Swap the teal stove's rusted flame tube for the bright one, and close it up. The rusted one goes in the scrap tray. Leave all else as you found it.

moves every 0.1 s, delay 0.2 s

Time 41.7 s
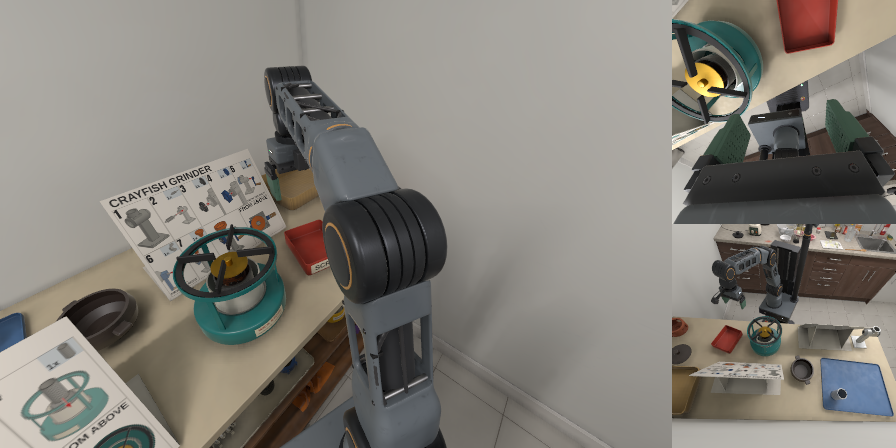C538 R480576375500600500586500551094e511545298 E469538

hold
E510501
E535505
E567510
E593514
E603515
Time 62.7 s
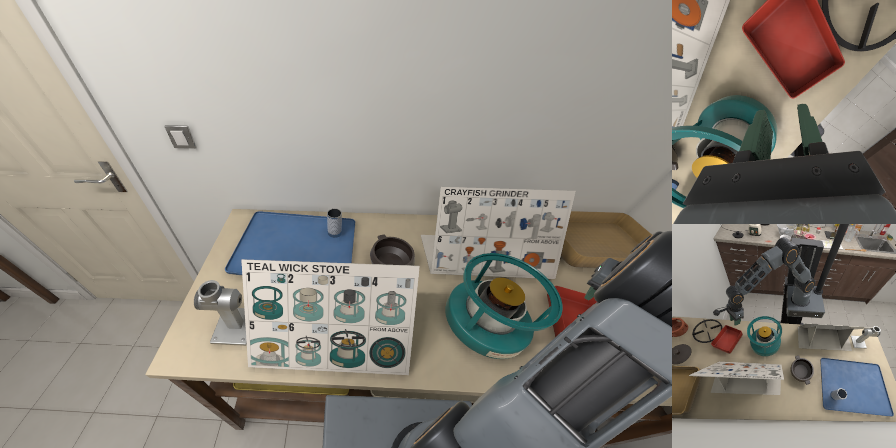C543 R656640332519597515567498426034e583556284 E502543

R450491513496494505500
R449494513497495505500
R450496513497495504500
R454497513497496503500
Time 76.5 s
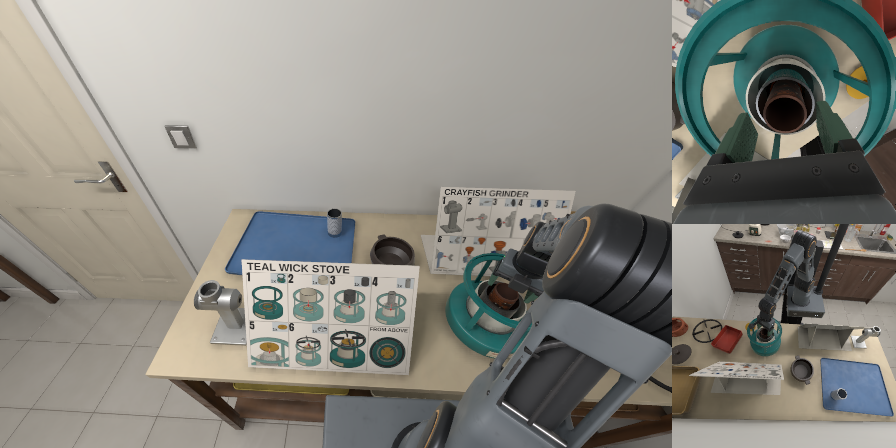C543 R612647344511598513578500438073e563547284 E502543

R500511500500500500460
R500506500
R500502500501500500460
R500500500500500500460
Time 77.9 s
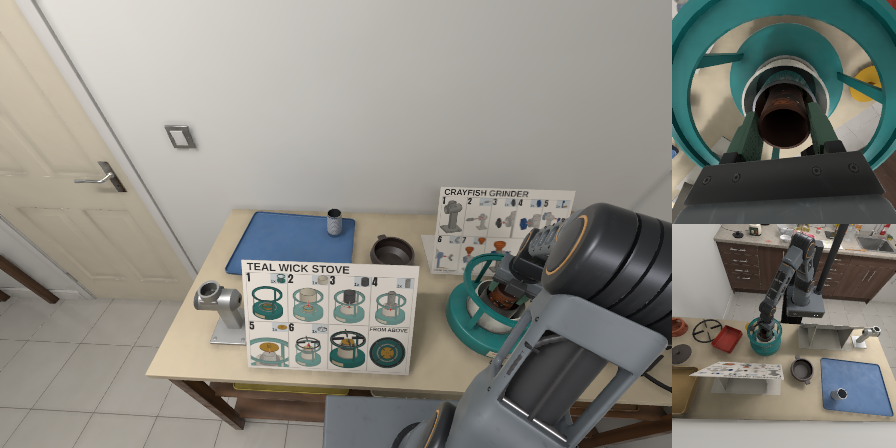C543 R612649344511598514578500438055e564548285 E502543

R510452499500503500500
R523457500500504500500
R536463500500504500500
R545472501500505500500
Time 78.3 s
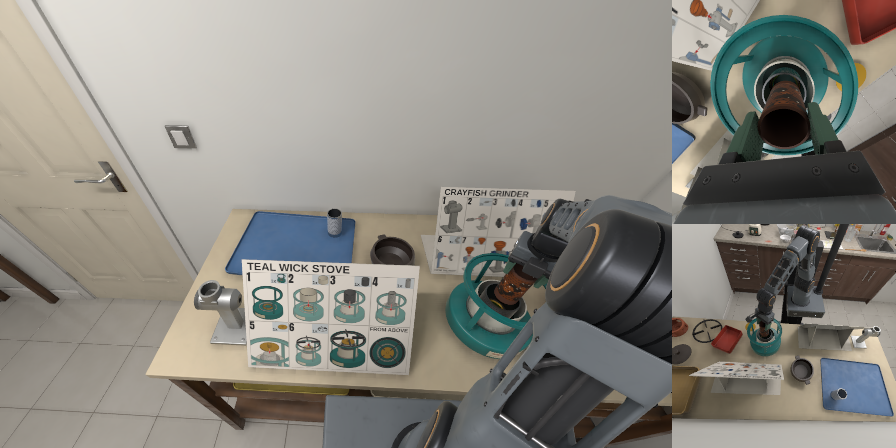C543 R614629344511598514577500436055e559544278 E502543

R549480501500506500500
R551489501500506500500
R552498501500506499500
R551512502500506499500
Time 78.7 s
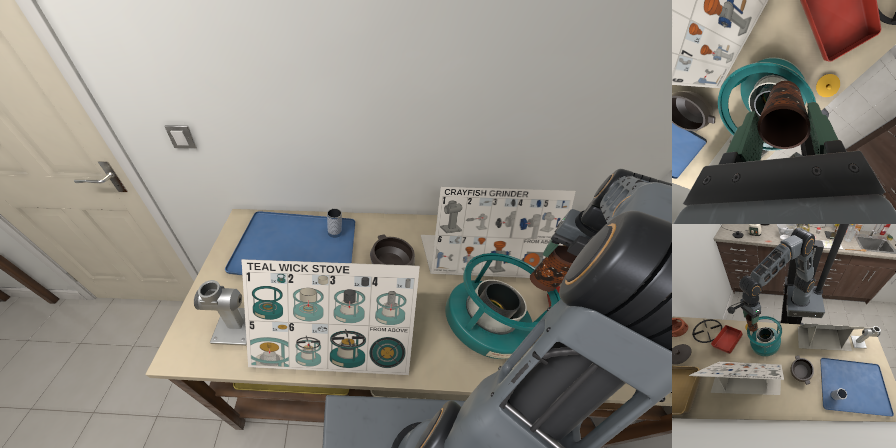C543 R632616344512599513572500430055e567547281 E502543

R548524504500507499500
R546529504500507499500
R546530504500506499500
R545530504501506500500
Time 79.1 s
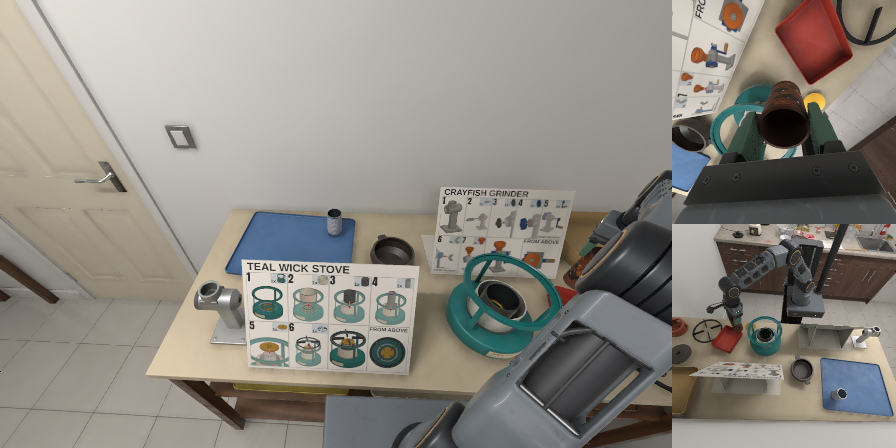C543 R655620345513599511565500424055e582557288 E502543

R542532503501505500500
R534537503500504499500
R526540502500504499500
R514534502500503499500
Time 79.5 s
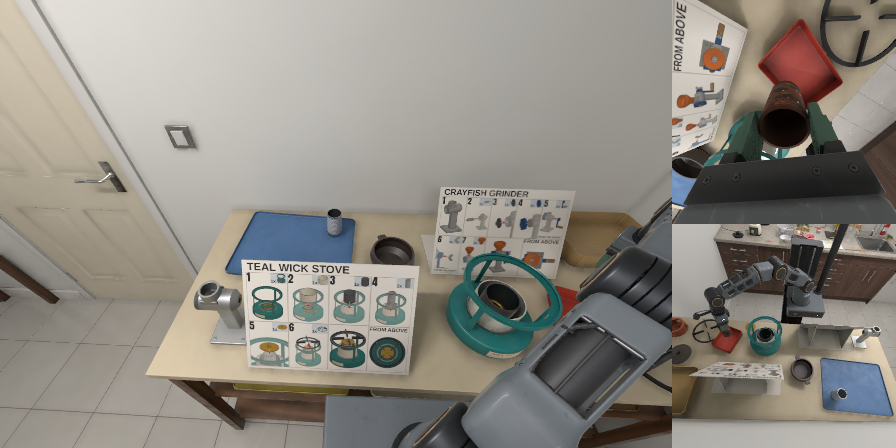C543 R674634346513599510558501418055e597576294 E502543

R505526501500502499500
R500514501
R500505501
R500500500
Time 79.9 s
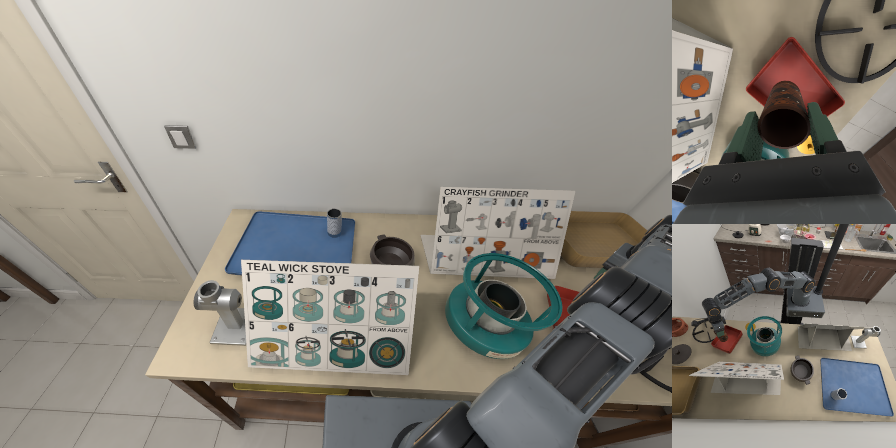C543 R682648346514599509554500416055e603588297 E502543

hold
hold
hold
R501507500
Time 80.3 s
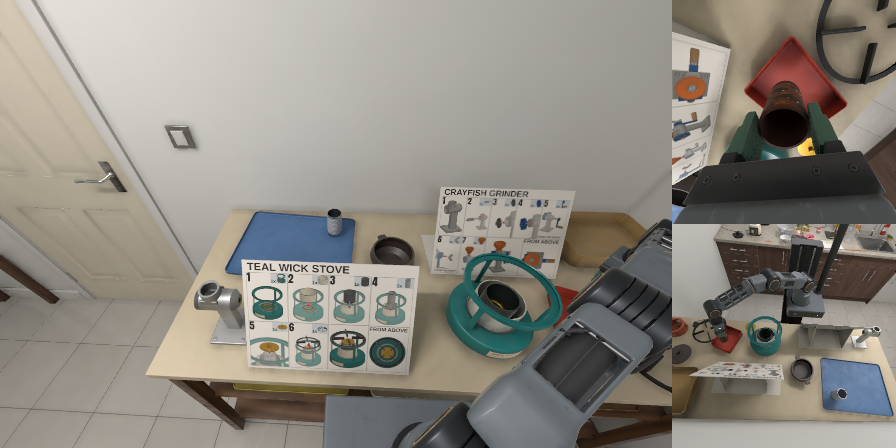C543 R682650346515598509554500416055e603588297 E502543

R501514499
R501521499
R501525499
R500524499
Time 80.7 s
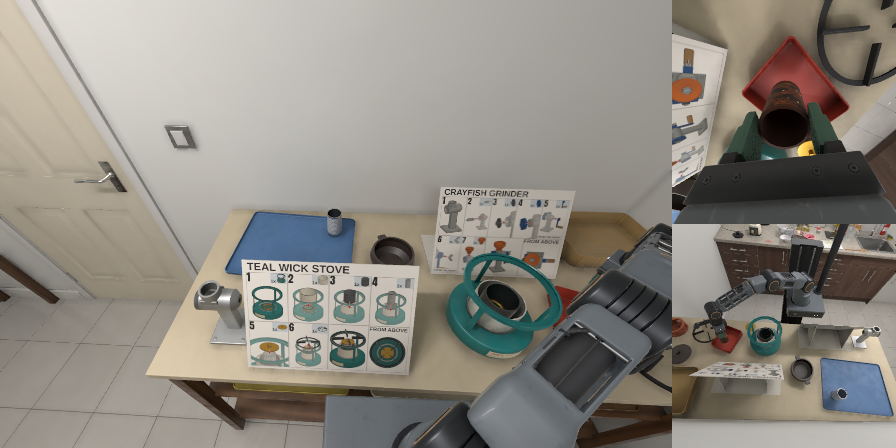C543 R682654346515598509554500416055e604589297 E502543

R500518500
R500512500
R500509500
R500507500
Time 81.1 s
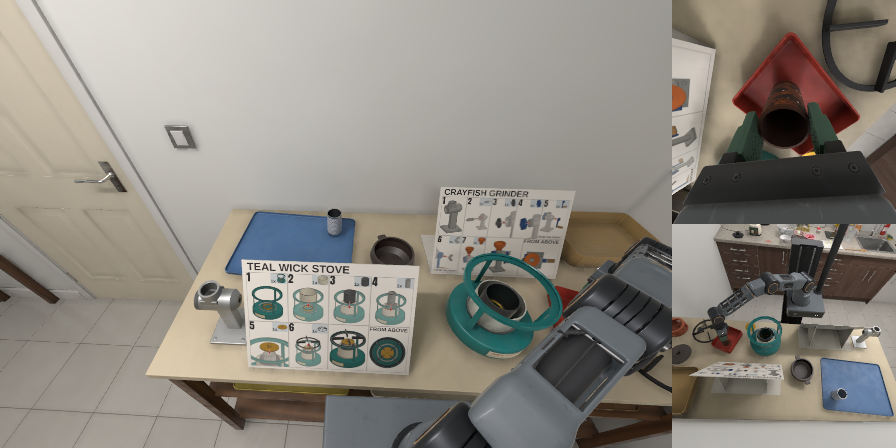C543 R682663346515599509554500416055e605593298 E502543

R500507500500500500519
hold
hold
hold
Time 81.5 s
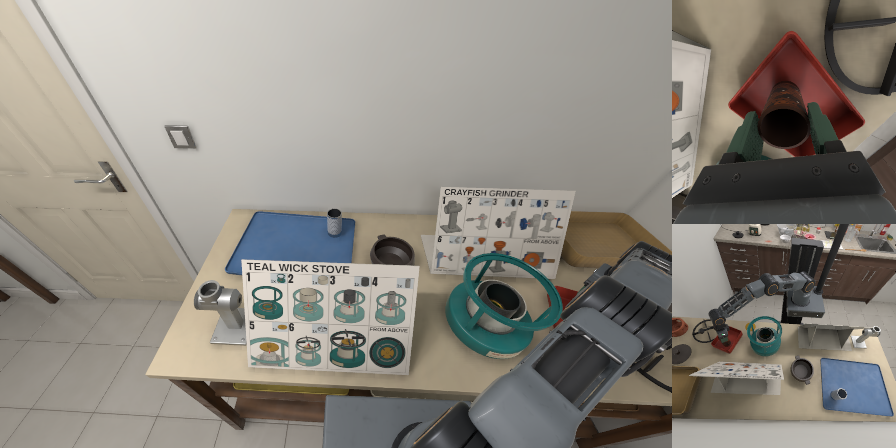C543 R682666346515598509554500416055e605595298 E502543

hold
hold
hold
R500500500
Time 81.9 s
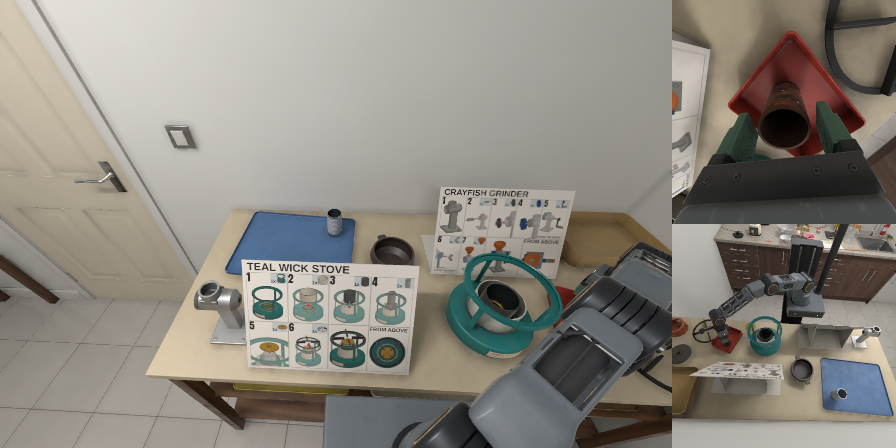C543 R682667346515598509554500416074e605595298 E502543

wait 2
R500491500
R499481500
R495472503500498500500
R488468507501497500500
R476469515502496500500
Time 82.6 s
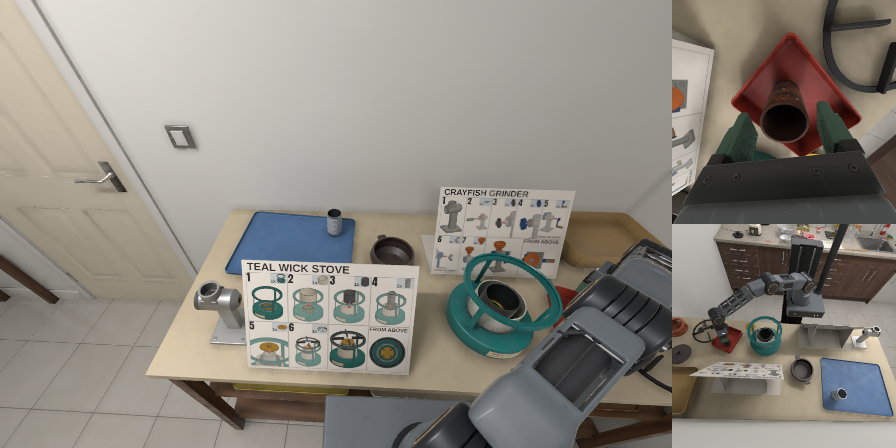C543 R682663346515598509554500416074e605593298 E502543

R466472522502494499500
R460477526502493499500
R458481527502492500500
R456484527502492500500
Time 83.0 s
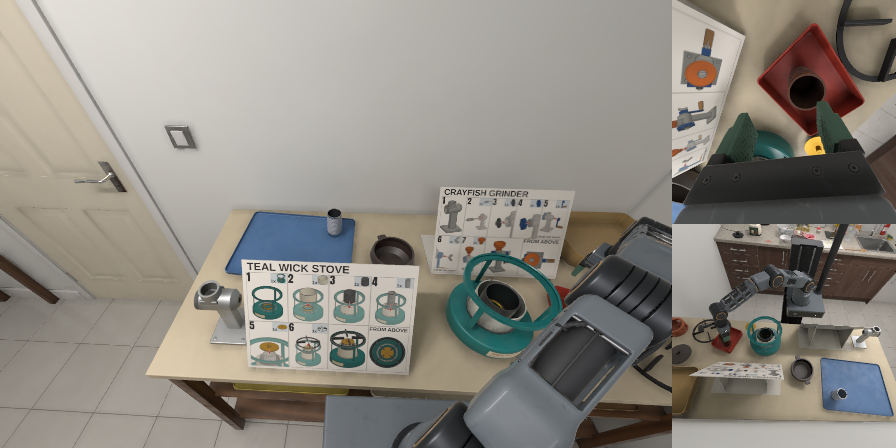C543 R673649352515598512559501420074e598580298 E502543

R455486527503492499500
R455488527503491499500
R455490527503491499500
R454492528503491499500
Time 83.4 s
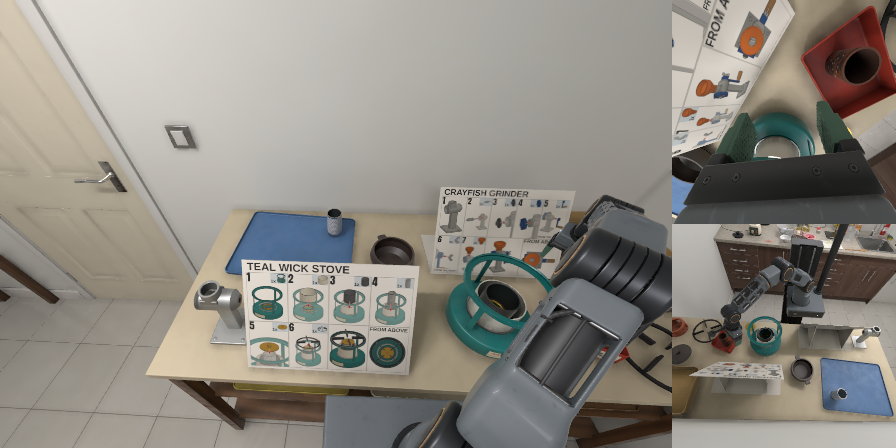C543 R656643363514597517568503426074e586569300 E502543

R454493527503490499500
R453494526503490499500
R453496525504490500500
R452498524504489500500
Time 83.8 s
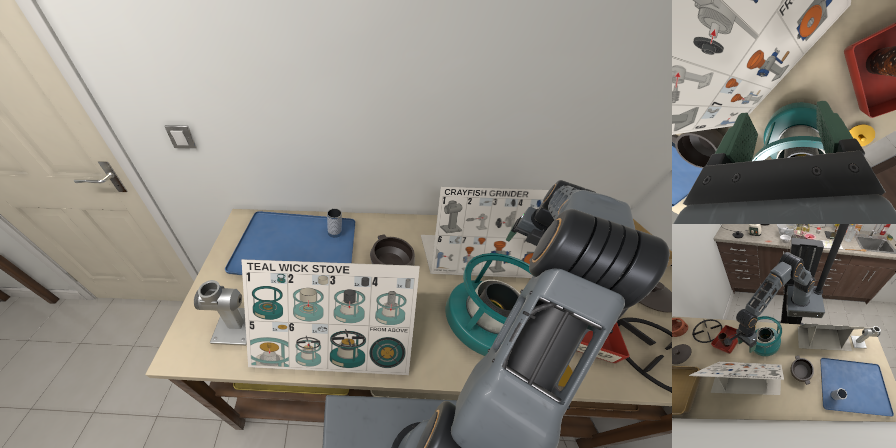C543 R633638377514596524579504438074e576563302 E502543

R451500524503489499500
R451501523503490499500
R450504521504489499500
R451505520504489499500
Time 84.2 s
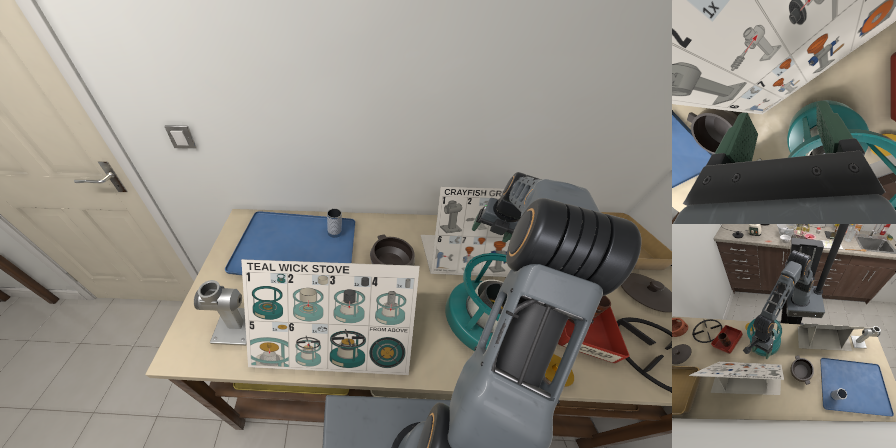C543 R612637388511594531588506452074e567559303 E502543

R450506520504489499500
R450507520504489499500
R450506520504489499500
R451506520503490499500
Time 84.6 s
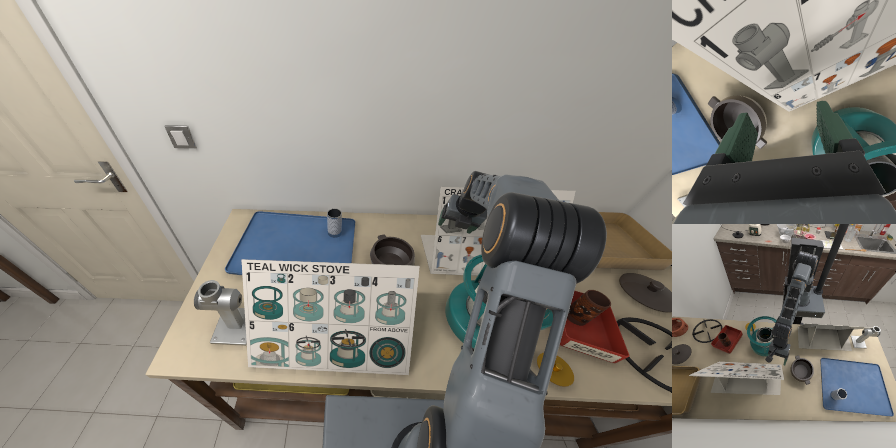C543 R590639397507592538594506467074e559558306 E502543

R450506520503490499500
R450506520504490499500
R450505520504490499500
R450504521503490499500
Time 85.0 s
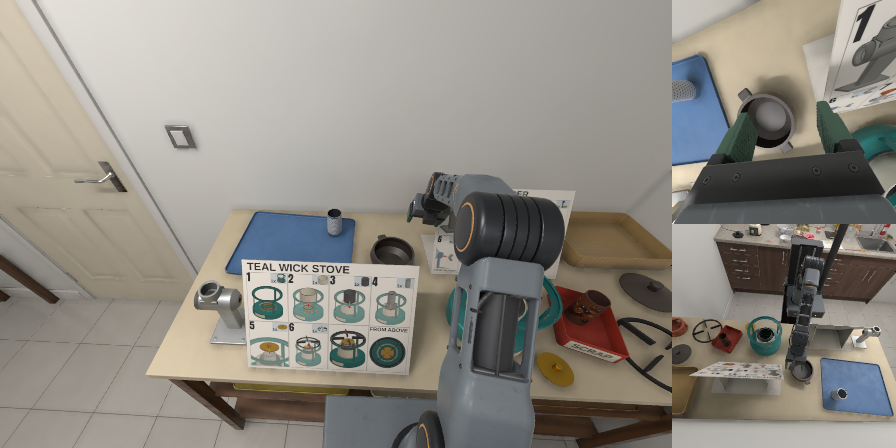C543 R567642406502590543598505483074e552560310 E502543

R451504521503490499500
R451504521504491499500
R451503522504491499500
R451503522503491500500
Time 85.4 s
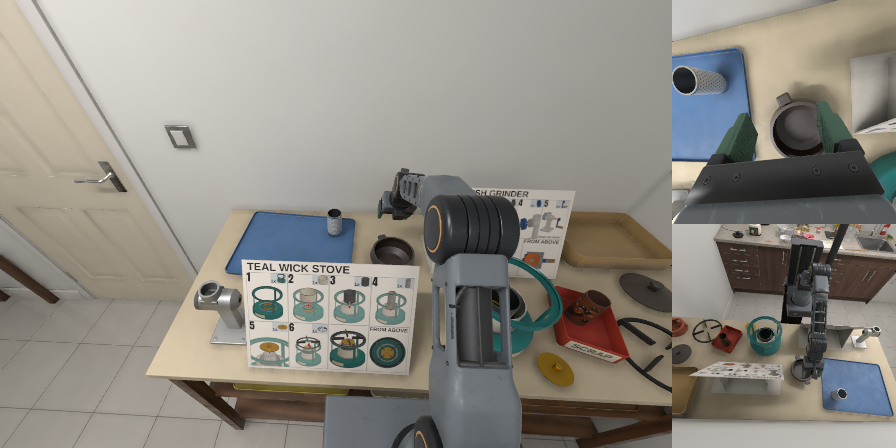C543 R545644416497588547600504499074e544565315 E502543

R451503521503492500500
R451503521503492499500
R451503522503493499500
R454503521502494500500
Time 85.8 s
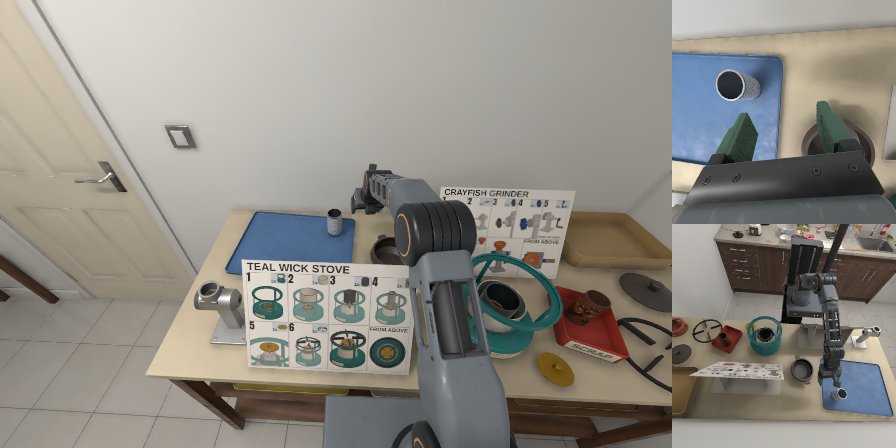C543 R523646425492586551599502512074e535573321 E502543

R459502518502494500500
R470503513502496500500
R481505509501498500500
R491504505
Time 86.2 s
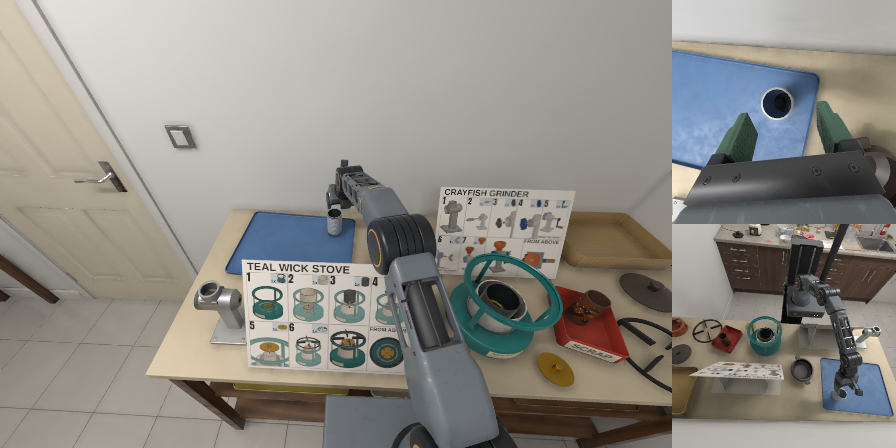C543 R503647435488584552597501522074e526586327 E502543

hold
R500501500
hold
hold
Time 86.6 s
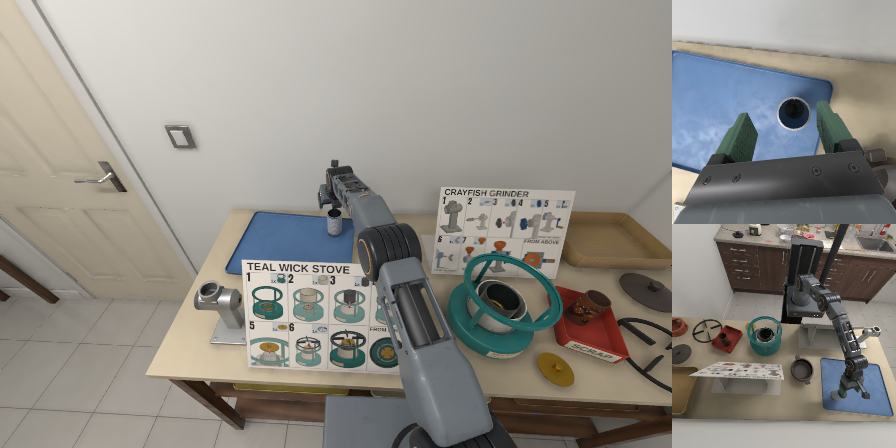C543 R497649437487584553597500524074e524593329 E502543

hold
hold
R503506501
R505514501
R506522501500499499500
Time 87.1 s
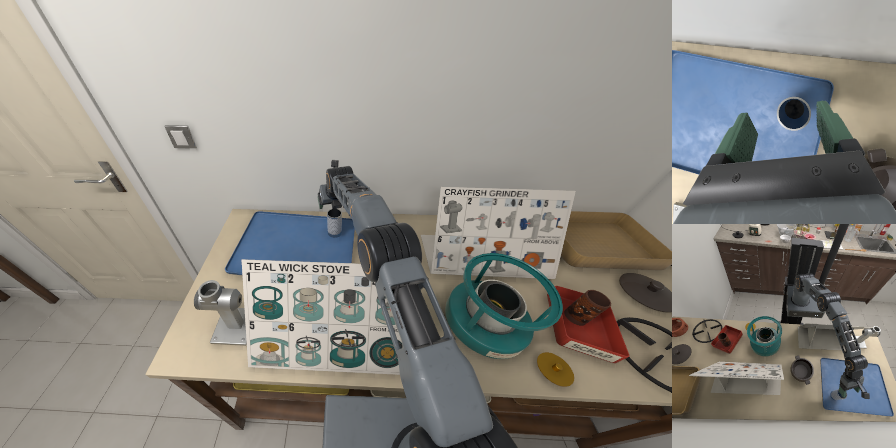C543 R497649437487584553597500524074e524593329 E502543

R505525501
R503524501
R501518501500500500460
R501514500500500500460
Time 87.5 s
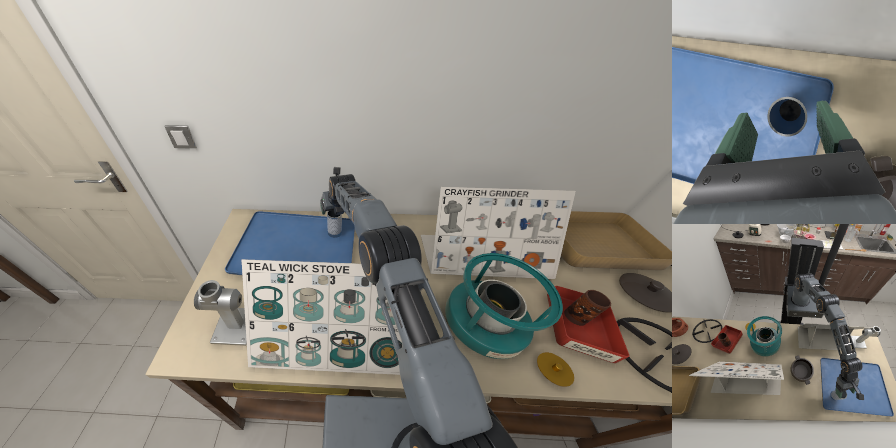C543 R500658437487584553597500525074e525596331 E502543

R500510500500500500460
R500506499
hold
R500500500501500500460
